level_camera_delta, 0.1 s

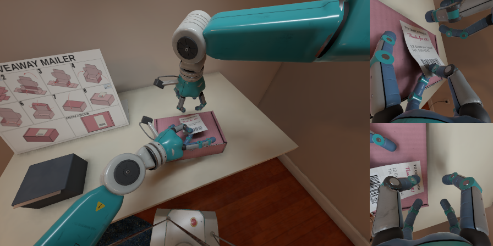R 7 288 330, -4 97 23, 58 -16 80, 53, tips 0 -33 123, 33 0 123, 0 33 123, -33 0 123. L 7 315 222, 62 37 70, 0 -88 47, 0, tips 0 4 122, 75 0 122, 0 -5 122, -76 0 122. Base. Head 3 50. Camera 427, -2 77 64, 100 3 0

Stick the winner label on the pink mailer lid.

R499526499500500500501t500500500i500500500m500501500r500500500 L500500501500500500500t500490494i500500500m500512493r500500500
